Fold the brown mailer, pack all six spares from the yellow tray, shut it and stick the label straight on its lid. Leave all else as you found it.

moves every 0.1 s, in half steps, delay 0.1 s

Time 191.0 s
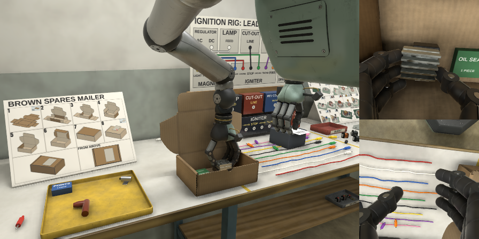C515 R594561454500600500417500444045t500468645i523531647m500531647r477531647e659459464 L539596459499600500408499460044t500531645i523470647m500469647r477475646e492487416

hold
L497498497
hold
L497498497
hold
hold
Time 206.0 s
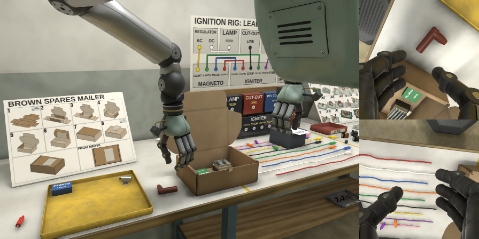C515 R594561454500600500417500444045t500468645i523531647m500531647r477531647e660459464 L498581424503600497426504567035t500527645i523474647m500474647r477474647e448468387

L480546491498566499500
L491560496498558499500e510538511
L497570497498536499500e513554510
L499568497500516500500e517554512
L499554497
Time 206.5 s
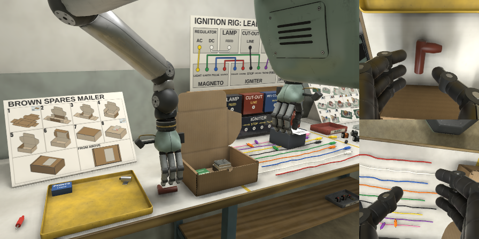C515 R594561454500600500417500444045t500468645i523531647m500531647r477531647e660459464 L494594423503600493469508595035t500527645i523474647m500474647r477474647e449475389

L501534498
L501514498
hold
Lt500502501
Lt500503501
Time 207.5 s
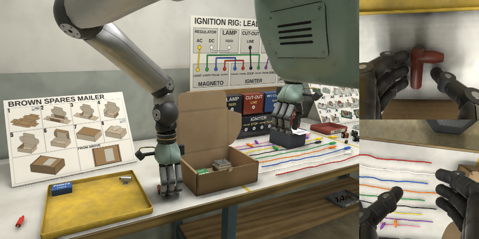C515 R594561454500600500417500444045t500468645i523531647m500531647r477531647e660459464 L493601423502600494471506596028t500524645i523479647m500479647r477479647e451480389

L501504492t500495500i500505500m500505500r500505500
Li500504500m500504500r500504500
Lt500497499i500503499m500503499r500503499
Lt500492497i500505498m500504498r500505498
Lt500487495i500506497m500506497r500506497
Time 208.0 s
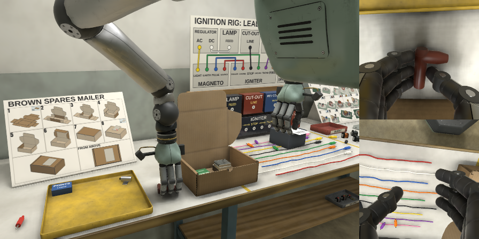C515 R594561454500600500417500444045t500468645i523531647m500531647r477531647e660459464 L494601423502600494471506596015t500518645i523486647m500486647r477486647e451480389

L501504494502500501500m500505498
L501504494504500502500i500506498m500505498r500506498
L500502491504500502500
L499502493504500502500
L500502496
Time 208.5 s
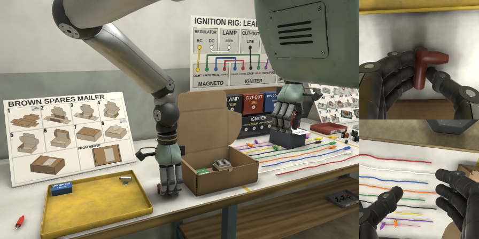C515 R594561454500600500417500444045t500468645i523531647m500531647r477531647e660459464 L494602423501600497471504596013t500517644i523487646m500487646r477487646e450481388

hold
hold
L500496496
L500488496
L501480498
L501474498
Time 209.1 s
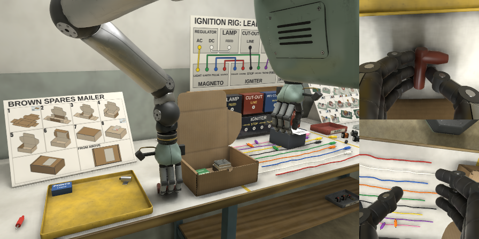C515 R594561454500600500417500444045t500468645i523531647m500531647r477531647e660459464 L493600422501600497471503596013t500517644i523486646m500486646r477487646e449480388

L501482498
hold
L501498498
hold
L501494498500498500500
L501476498500488500500t500490497i500505498r500505498
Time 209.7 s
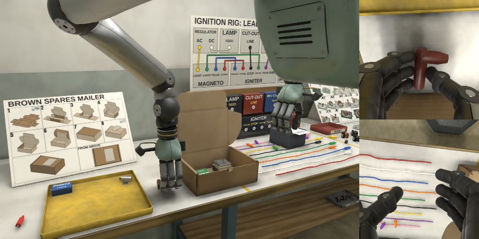C515 R594561454500600500417500444045t500468645i523531647m500531647r477531647e660459464 L494597422501600497471503596013t500517644i523486646m500486646r477487646e449478387

L504454500500472500500t500491497m500504499
L510432502500456500500t500492497
L516418503501442498500i500504498m500503499r500504498e491464492
L527436507500436500500t500492497i500504499r500504499e500476504
L543464512500434500500e515496522
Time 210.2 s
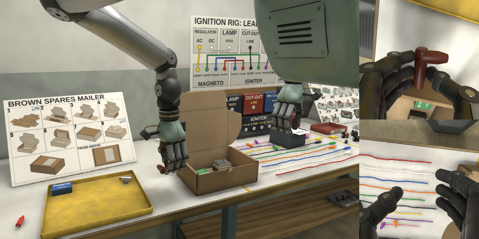C515 R594561454500600500417500444045t500468645i523531647m500531647r477531647e660459464 L496582424502600499438502578013t500517645i523486646m500486646r477487646e446472385

L554486517500434500500t500493497e528510536
L557492518500432500500
L560496517500432500500
L560496517500434500500
L560498517500434500500
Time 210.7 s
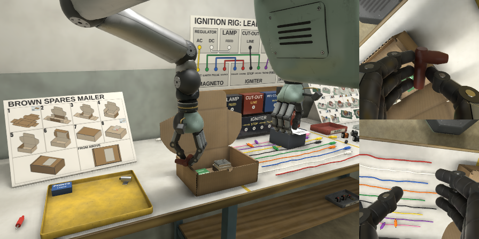C515 R594561454500600500417500444045t500468645i523531647m500531647r477531647e660459464 L511579429502600499404502527014t500517644i523486647m500486646r477486647e453474393

L559500519501432498500
L562502518501434498500e543516536
L558508517500438500500e551496544
L545536513500454500500e548510536
L525566509502470501500
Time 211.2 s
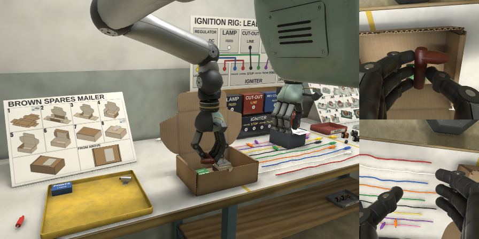C515 R594561454500600500417500444045t500468645i523531647m500531647r477531647e660459464 L526581434501600500405502469014t500517644i523486647m500486646r477486647e464478404

L508578501
R497498497 L501576498501496498500e514558493
L497558497e508546491
L497540497
L500518500
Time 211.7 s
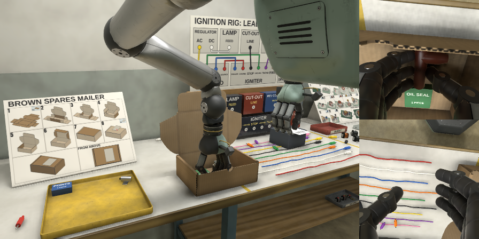C515 R594561454500600500417500444045t500468645i523531647m500531647r477531647e660459464 L529599435502600500408502460014t500517644i523486647m500486646r477486647e471490405

L501504498
L501500498502500501500
L499500497
hold
Lt500495499i500503499m500502500r500503499
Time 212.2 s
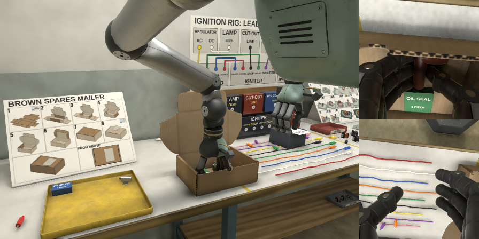C515 R594561454500600500417500444045t500468645i523531647m500531647r477531647e660459464 L529601435501600501408502460013t500517644i523486647m500486646r477486647e471492405

L499498497t500498500i500501500m500501500r500501500
Lt500501500i500499500m500499500r500499500
L499496497
L499492497i500499500m500499500r500499500
L499476497t500501500i500499500m500499500r500499500
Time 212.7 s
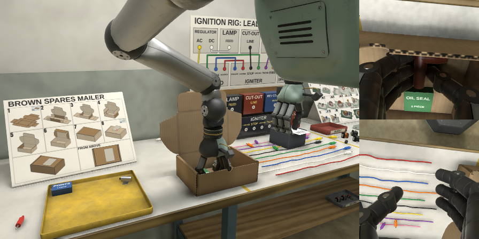C515 R594561454500600500417500444045t500468645i523531647m500531647r477531647e660459464 L529600435501600501408502460016t500519645i523485647m500485647r477485647e471492405

L499454497t500503500i500497500m500497500r500497500
L499422497t500507500i500492500m500492500r500491500
L493402495500502500500t500507500i500491500m500492500r500491500
L457414488500516500500m500493500
L417446479499532502500e437446460
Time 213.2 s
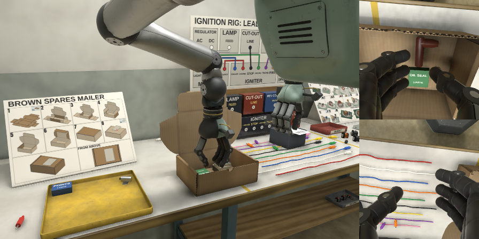C515 R594561454500600500417500444045t500468645i523531647m500531647r477531647e660459464 L527582435502600502407502462028t500524645i523478647m500478647r477477647e467483405

L389472476499542502500i500499500e429452443
L379488473499546502500
L377494473498546504500
L378496475498550504500
L392498483499556502500
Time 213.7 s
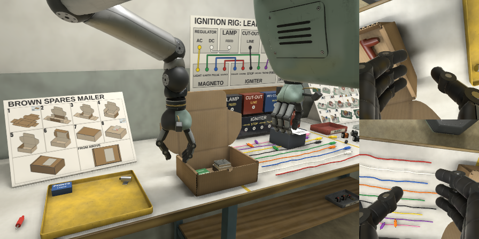C515 R594561454500600500417500444045t500468645i523531647m500531647r477531647e660459464 L497577428500600501400500502033t500526645i523475647m500475647r477475647e448472388

L403500493501560503500
L425502502501564503500
L442502512499566502500e495484491
L455504518499566502500e504482506
L461504520501564503500
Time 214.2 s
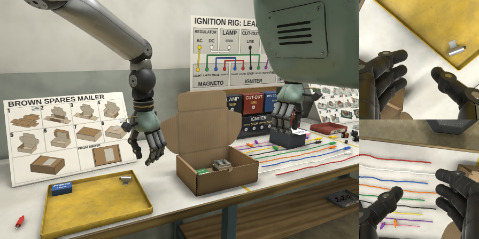C515 R594561454500600500417500444045t500468645i523531647m500531647r477531647e660459464 L475578429500600500417500556033t500526645i523475647m500475647r477475647e440468376

L463504519501564503500
L462504518501564503500
L462504518500566500500
L461504520500566500500
L463504521502564501500
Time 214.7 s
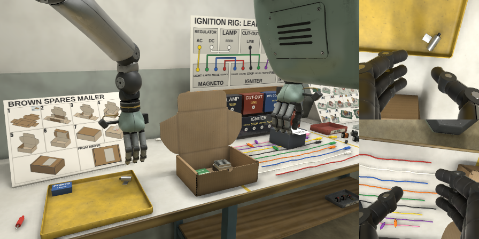C515 R594561454500600500417500444045t500468645i523531647m500531647r477531647e660459464 L464579434500600501465499594033t500526645i523475647m500475647r477475647e441465377

L465504520501562503500e505502513
L470502518501554503500e506506511
L478502510500540500500
L488502503500522500500
hold
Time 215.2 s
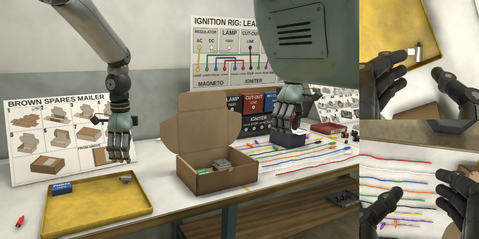C515 R594561454500600500417500444045t500468645i523531647m500531647r477531647e660459464 L456581439500600501511499599033t500526645i523475647m500475647r477475647e442465379

L501498498
hold
L501502498
L499522497497500501500
L499544497493500501500
L498562499493500501500
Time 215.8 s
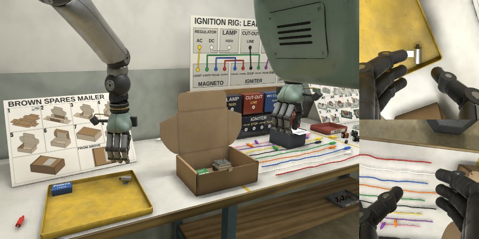C515 R594561454500600500417500444045t500468645i523531647m500531647r477531647e660459464 L456583439500600500513500599033t500526645i523475647m500475647r477475647e443466380

L497570501496500500500
L499564497497500501500
L501548498
L501526498
hold
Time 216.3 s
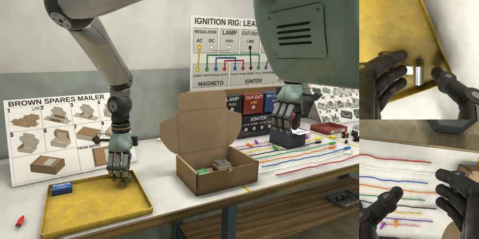C515 R594561454500600500417500444045t500468645i523531647m500531647r477531647e660459464 L455599439500600495513505599033t500526645i523475647m500475647r477475647e448476387

hold
Lt500499500i500502500m500502500r500503500
Lt500495500i500506500m500505500r500506500
Lt500492500i500509500m500509500r500509500
Lt500489500i500506500m500511500r500506500
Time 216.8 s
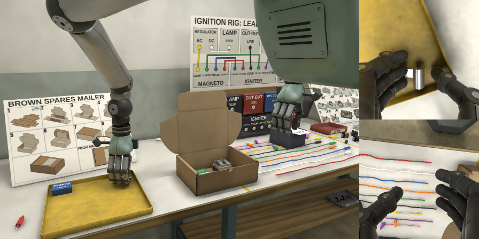C515 R594561454500600500417500444045t500468645i523531647m500531647r477531647e660459464 L455600439499600496513504599031t500525645i523477647m500477647r477477647e448477387

Lt500496500i500506499m500505500r500506499
Lt500501500i500505500m500505500r500502499
Lt500498498i500502499m500500499r500505498
Lt500493497i500502499m500502499r500506498
Lt500489496i500503498m500503498r500507498
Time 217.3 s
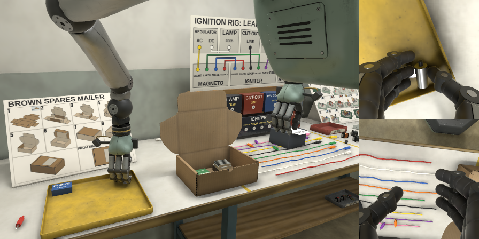C515 R594561454500600500417500444045t500468645i523531647m500531647r477531647e660459464 L455600439499600496513504599017t500521645i523486647m500486647r477482647e448477387

Lt500490497
hold
Lt500493498r500509497
hold
hold
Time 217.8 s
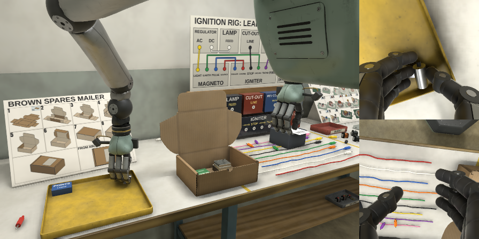C515 R594561454500600500417500444045t500468645i523531647m500531647r477531647e660459464 L455600439499600496513504599014t500518644i523489645m500486646r477481648e448477387

L502498496
L502496496
L501492498
L500488500
L500484500
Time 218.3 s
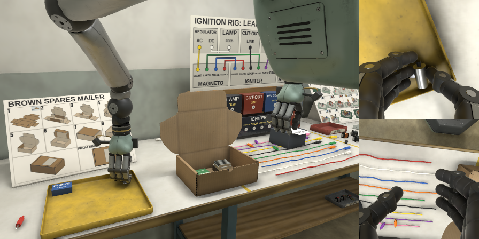C515 R594561454500600500417500444045t500468645i523531647m500531647r477531647e660459464 L455600439499600496513504599014t500518644i523489645m500486646r477481648e448477387

L501482498
L501486498
hold
hold
hold
L502478496
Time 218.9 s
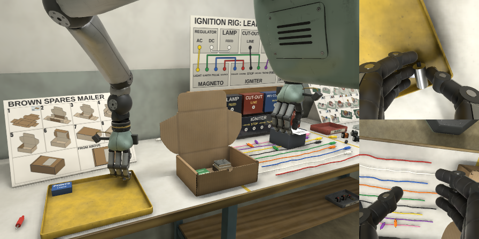C515 R594561454500600500417500444045t500468645i523531647m500531647r477531647e660459464 L455597439499600496513504599014t500518644i523489645m500486646r477481648e447475386

L502456494500496500500
L512446492502478501500
L523448486503458499500
L530462480503444499500
L534478478504438502500
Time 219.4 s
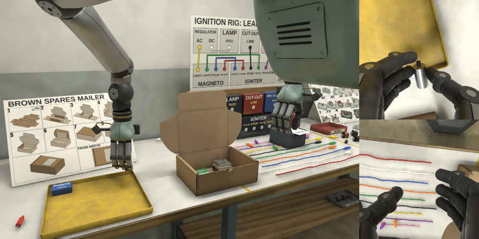C515 R594561454500600500417500444045t500468645i523531647m500531647r477531647e660459464 L458587438500600497497503600014t500518644i523489645m500486646r477481648e444470382

L536486478504434502500t500494498i500501500
L536486478503434499500t500496499i500502500m500502500
L492502503500518500500t500503503i500499502m500499502r500498502
Lt500504502i500497501m500497501
Lt500500501i500500501m500500501r500501501
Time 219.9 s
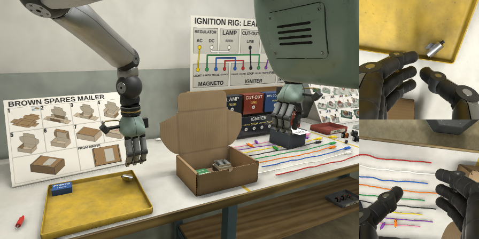C515 R594561454500600500417500444045t500468645i523531647m500531647r477531647e660459464 L464584434499600499461500592004t500510642i523489645m500489645r477489645e441471377

Lt500494498i500503499m500503499r500504499
Li500504499m500504499
L501498498500504500500
L497502501498512499500t500504500i500496500m500496500r500496500
L494506504496524500500t500515502i500487501m500488501r500487501
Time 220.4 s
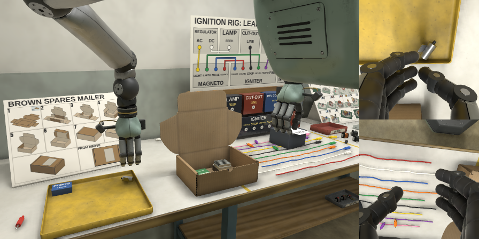C515 R594561454500600500417500444045t500468645i523531647m500531647r477531647e660459464 L462584435499600499470501595000t500508642i523491645m500490645r477491645e442471378

L491508505496538500500t500520503i500483501m500484501r500483501
L489512506496548500500m500487501r500486501e517492527
L489516506496550498500
L489520506496544498500
L493534501497528501500t500503500
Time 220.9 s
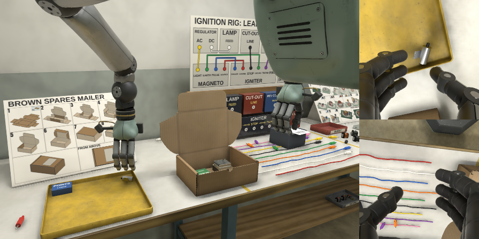C515 R594561454500600500417500444045t500468645i523531647m500531647r477531647e660459464 L459587437499600495505505600033t500525645i523475646m500475646r477475646e445470383

L498544499499512502500
L501542498500504500500
L499532497
L501526498
L502520496
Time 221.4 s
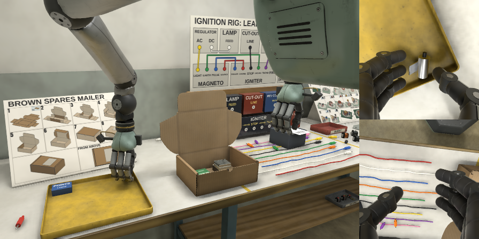C515 R594561454500600500417500444045t500468645i523531647m500531647r477531647e660459464 L458598438499600494519506598036t500528645i523474646m500474646r477474647e448476387

hold
hold
L502500501r500501500
Lt500496500i500503500m500504500r500504500
L504500502t500493500i500507500m500507500r500507500
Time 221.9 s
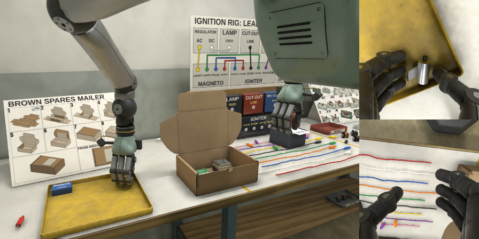C515 R594561454500600500417500444045t500468645i523531647m500531647r477531647e660459464 L458600438499600494519506598036t500528645i523474646m500474646r477474647e449478388

Lt500490500i500510500m500510500r500510500
L503500499t500489500i500511500m500510500r500510500
L501500498t500497500i500501500m500501500r500502500
Lt500494498i500502499m500503499r500503499
Lt500492497i500503499m500504498r500504498
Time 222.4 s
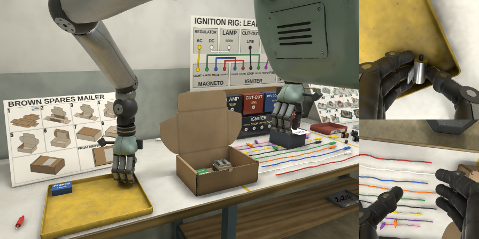C515 R594561454500600500417500444045t500468645i523531647m500531647r477531647e660459464 L459601438499600494518506598017t500518645i523484646m500484647r477485647e449478388

hold
hold
Lm500506499
Lr500501500
L500494500t500494498i500502499m500507498r500502500
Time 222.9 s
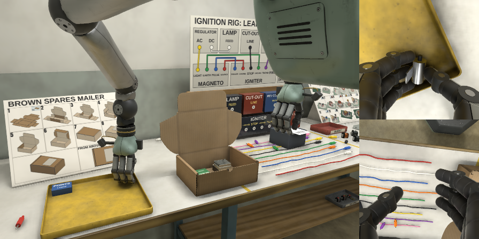C515 R594561454500600500417500444045t500468645i523531647m500531647r477531647e660459464 L459601438499600494518506598015t500515643i523486646m500483646r477488645e449478388

L500478500i500503499m500508498
L503460497500498500500t500493498
L509442493500486500500
L516432487500470500500r500501500
L523448482500452500500i500503499m500509497
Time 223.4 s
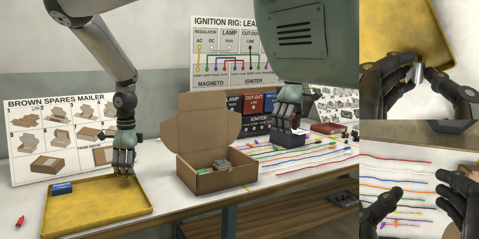C515 R594561454500600500417500444045t500468645i523531647m500531647r477531647e660459464 L460593438499600494514506599014t500515644i523486645m500483647r477489645e447473386

L531470479500438500500t500493498r500502500
L535482476499432497500
L535482474499430497500e489504480
L537482475500430500500e491502485
L537482475500432500500t500492497i500504500m500510497e491504485
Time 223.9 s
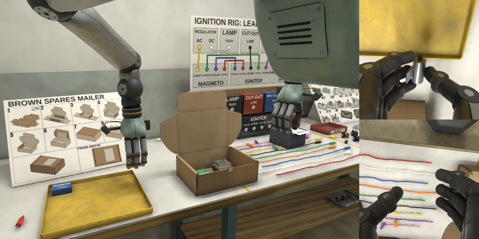C515 R594561454500600500417500444045t500468645i523531647m500531647r477531647e660459464 L468584433503600494459506591014t500515644i523486645m500483647r477490645e442472379

L540480474501432498500
L543478475501430498500
L557482479498430499500
L573484488498432499500
L599490504500438500500
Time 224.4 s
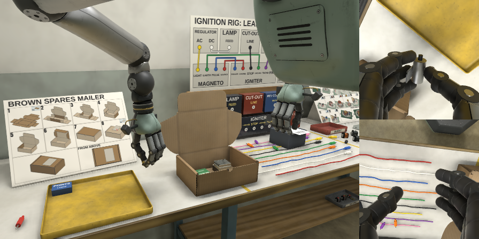C515 R594561454500600500417500444045t500468645i523531647m500531647r477531647e660459464 L480579427505600497413506548014t500515644i523487646m500484647r477491645e440474374

L620494520500444500500t500493498i500503499e544520569
L630496528499452497500e559516585
L632496531501454498500i500502499r500499500
L632498531500454500500m500509497e578518586
L629496530501456498500t500494498e591502587
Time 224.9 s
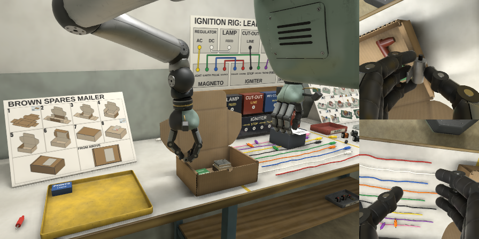C515 R594561454500600500417500444045t500468645i523531647m500531647r477531647e660459464 L511578432506600500400506499014t500515645i523487646m500484647r477491645e452479392

L627498529501456498500m500508497e597504579
L619506528500458500500e599508569
L585538520500470500500e578528542
L548570510501482498500e553546519
L517584501
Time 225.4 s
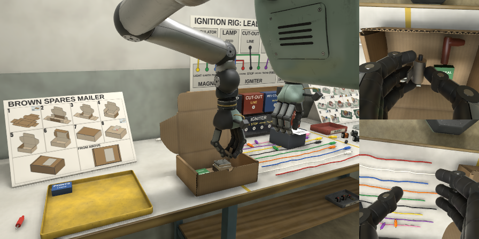C515 R594561454500600500417500444045t500468645i523531647m500531647r477531647e660459464 L542581441505600502407505463014t500515645i523487646m500484647r477490645e477482411

L501582498
L494564498
L497542497
L499520497502500501500
hold
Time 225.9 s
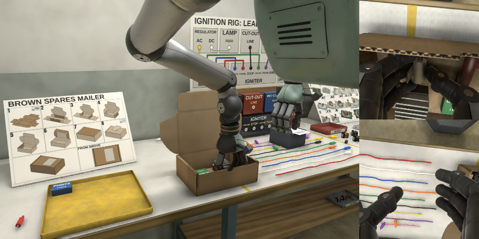C515 R594561454500600500417500444045t500468645i523531647m500531647r477531647e659459464 L545600441506600502409506460014t500515645i523487646m500484647r477490645e482494411

L499500497
hold
Lt500496498i500501499m500506498
Lt500499499i500501500m500502499
L499498497t500501500i500499500m500499500
Lr500499500
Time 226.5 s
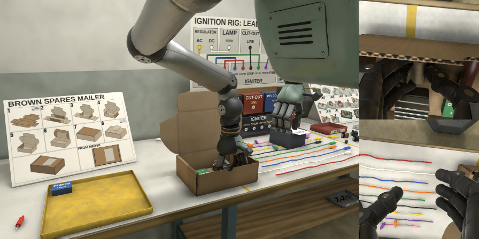C515 R594561454500600500417500444045t500468645i523531647m500531647r477531647e660459464 L545601441505600502409506460015t500516644i523487646m500483647r477490645e482494411

L499492497t500501500i500499500m500499500r500498500
L499474497t500501500i500499500m500499500r500498500
L499448497t500503500i500497500m500497500r500496500
L499414497t500507500i500493500m500494499r500491500e483450508
L490396493500502500500t500510500i500489500m500492499r500487501e476438505
